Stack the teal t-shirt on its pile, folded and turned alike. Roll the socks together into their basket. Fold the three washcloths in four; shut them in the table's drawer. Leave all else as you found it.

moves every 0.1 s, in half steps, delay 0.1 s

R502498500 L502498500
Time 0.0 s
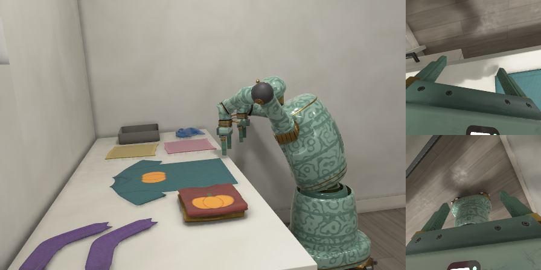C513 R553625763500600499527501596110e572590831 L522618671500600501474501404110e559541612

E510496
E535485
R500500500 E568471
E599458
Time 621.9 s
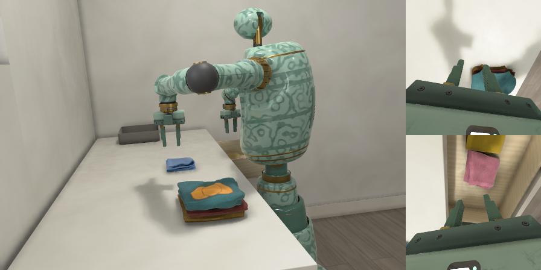C513 R530606736498600497584504554044e592516759 L465581566500600500600500499041e498516502

R433468469495468497500
R430476465496468498500
R432484461496468500500
R434490458495468502500
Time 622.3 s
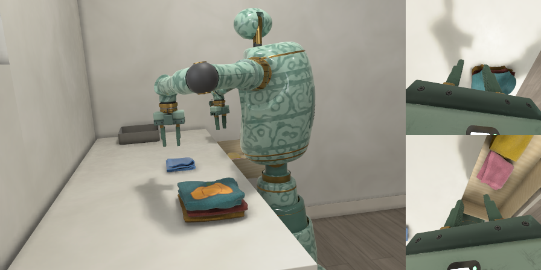C513 R516600729500600494568504573044e581525761 L465581566500600500600500499041e498516502

R437494451495468502500
R436494441494468504500e424536491
R436496432492470503500
R436496423492472503497
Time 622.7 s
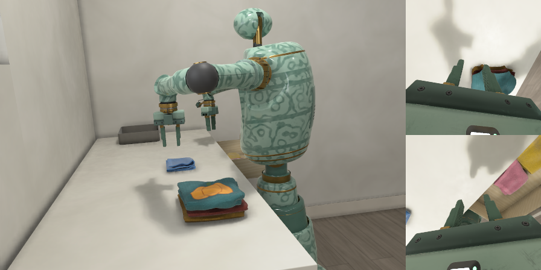C513 R502598718501599489549509587044e566534760 L465581566500600500600500499041e498516502

R439498416494470504500
R439496411493470505500
R443498409493470505500
R445498410494470504500
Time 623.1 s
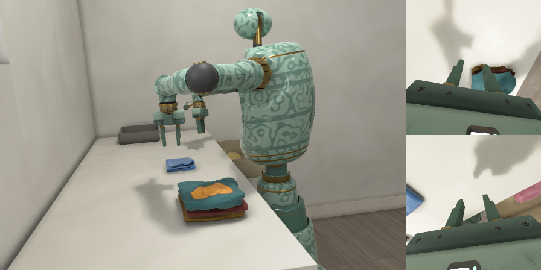C513 R489597700502599484529515595041e547541754 L465581566500600500600500499041e498516502

R447498413494472504500
R451500415494476504500
R455506415494480504500
R455508415495482506500
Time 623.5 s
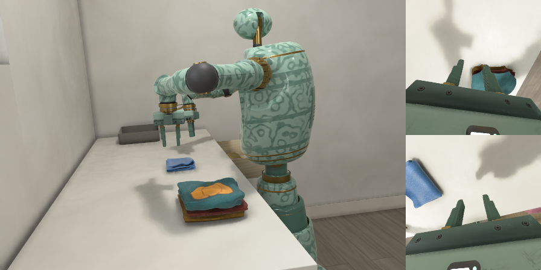C513 R478598681503598481510519598041e530546744 L465581566500600500600500499041e498516502

R458512414495482506500
R461518413496482504500
R462522411496482504500
R464522415496482504500
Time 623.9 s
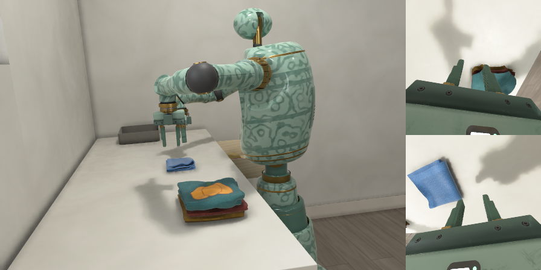C513 R469601663504597478496522597041e517550730 L465581566500600500600500499041e498516502

R474518431496486504500
R484514452498490504500e487518455
R492508476
R499502493499500502500
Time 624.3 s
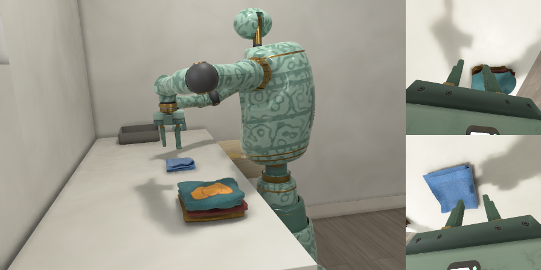C513 R463604649504597476486524596041e510554716 L465581566500600500600500499041e498516502

hold
hold
R499508497
R498516495
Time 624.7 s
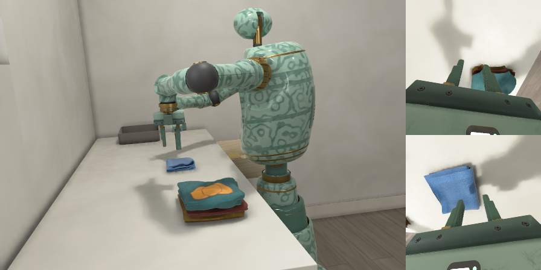C513 R463605649503597476486524596041e510555716 L465581566500600500600500499041e498516502

R498526490500502500500
R499532488500504500500
R500534487
R500532487499502502500
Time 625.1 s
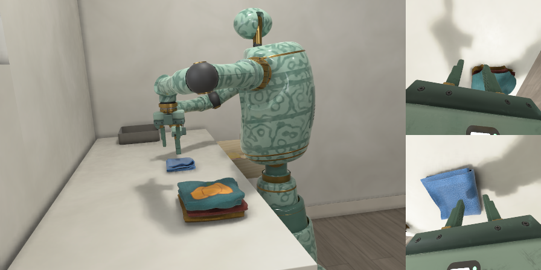C513 R463611647503597476488524596041e511557713 L465581566500600500600500499041e498516502

R498526490499502502500
R499518493500502500500
R500508496
hold
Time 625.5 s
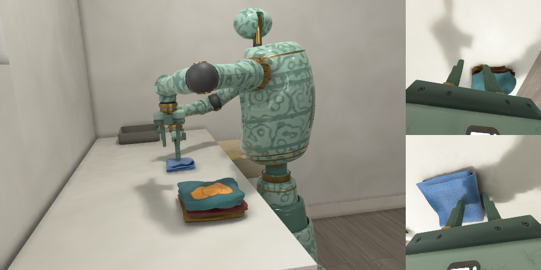C513 R462616645503597476489524596041e511560710 L465581566500600500600500499041e498516502

hold
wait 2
R500502500
R500504500
R503504499
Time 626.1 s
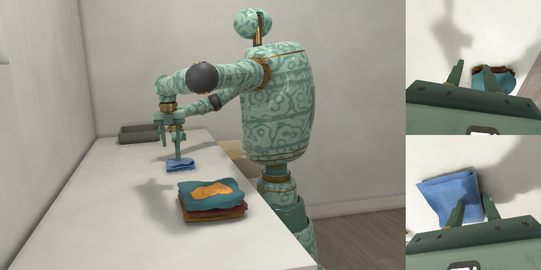C513 R462616645503597476489524596041e511560710 L465581566500600500600500499041e498516502

R503504499
hold
R501502498
R501504498
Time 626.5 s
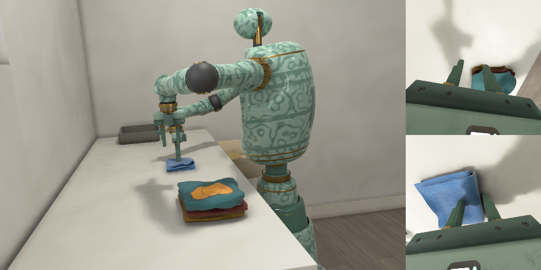C513 R462617645503597476489524596041e512561710 L465581566500600500600500499041e498516502

R501504498
R501504498
R501502498500500500496
R502502496
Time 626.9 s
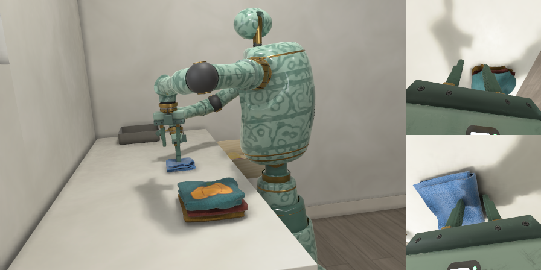C513 R462618644503597476489524596038e512561709 L465581566500600500600500499041e498516502

R500500496500500500495
R500502496
R502502496500500500495
R503502495
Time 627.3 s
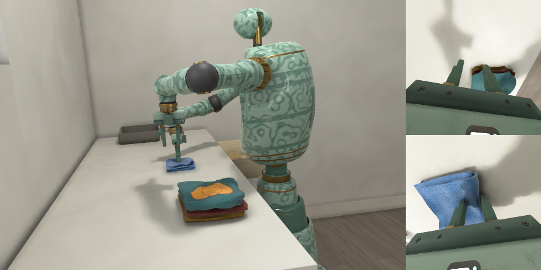C513 R462618643503597476489525596027e512562709 L465581566500600500600500499041e498516502

R502500496500500500495
R500502496
R500502496500500500495
R503502495
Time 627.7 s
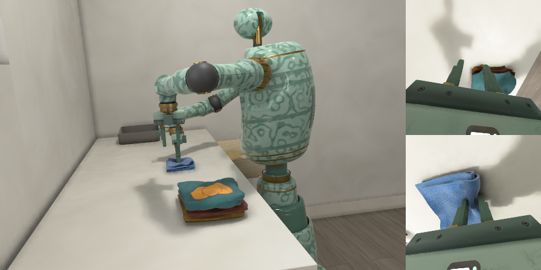C513 R462619643503597475489525596018e511562708 L465581566500600500600500499041e498516502

R503502495502500501494
hold
R501502494500500500493
R501502494500500500493
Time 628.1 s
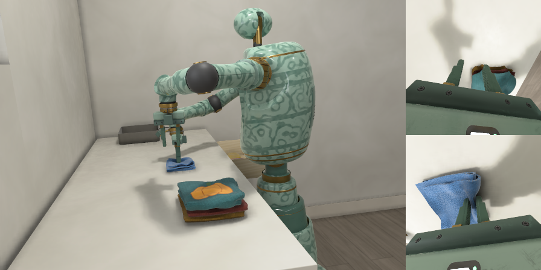C513 R463618642502597476489524596010e511562707 L465581566500600500600500499041e498516502

R503504495500500500495
R502504496500500500495
hold
R501502498
hold
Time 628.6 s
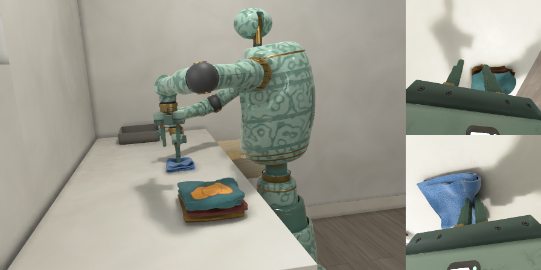C513 R463618641502597476489524596008e511561707 L465581566500600500600500499041e498516502

hold
hold
hold
R502488496
R504468493502500501500
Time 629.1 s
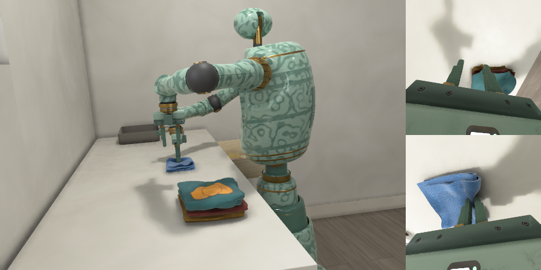C513 R463618641502597476489524596008e511561707 L465581566500600500600500499041e498516502

R503446495504500500500
R503430499504500500500
R504418504507504499500
R506414514509506500500
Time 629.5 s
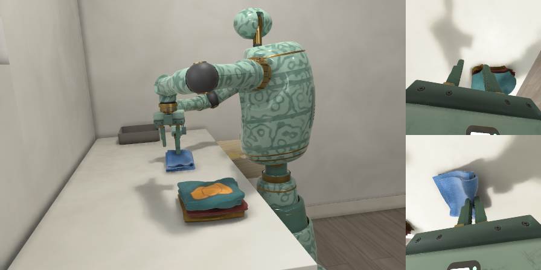C513 R463606640502598479489521597008e508556708 L465581566500600500600500499041e498516502

R507422521510506498500
R508434529508508497500
R512458535507512499500
R514480543505516498500
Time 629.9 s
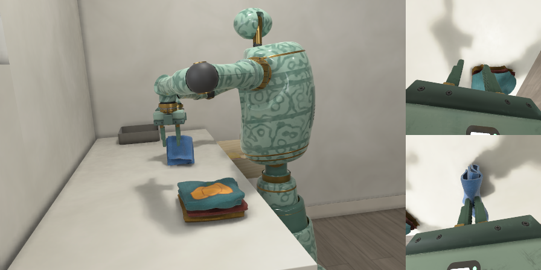C513 R465590645501599485494515599008e504544712 L465581566500600500600500499041e498516502

R519490552504520497500
R520492562503522499500
R525494571501522498500e535496560
R528496577502520496500e540496563
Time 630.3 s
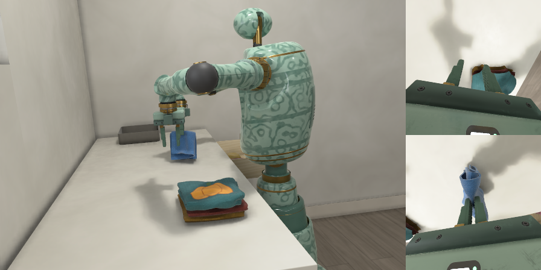C513 R469588656500599487509513599008e508540722 L465581566500600500600500499041e499516502

R530496582504520497500e545490565
R532496583504520497500e551490564
R534496584504522497500
R535498582504522497500
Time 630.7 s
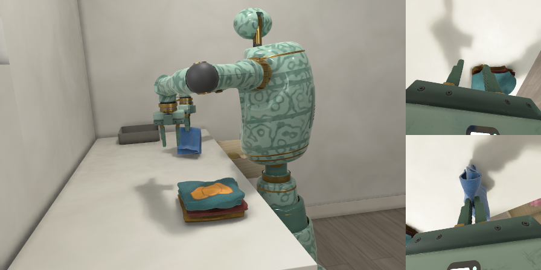C513 R476587674500599489523511597008e518539736 L465581566500600500600500499041e499516502

R535500578502520496500
R537500574502522496500
R537500573503524499500
R538498571503524499500
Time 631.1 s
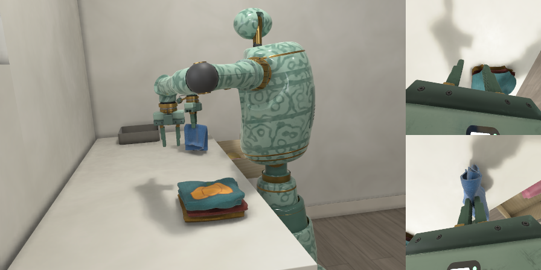C513 R483587691500600491538509592008e531536748 L465581566500600500600500499041e499516502

R540498572503524499500
R542500573504524497500
R544500573504524497500
R546500573503526499500
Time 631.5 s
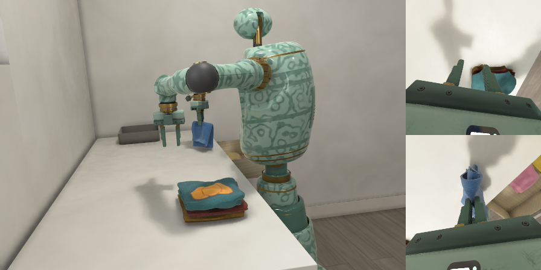C513 R492587706499600493553507584008e545533756 L465581566500600500600500499041e499516502

R548500569503526499500
R551502564503526499500
R553502556503524499500
R554500548503524499500
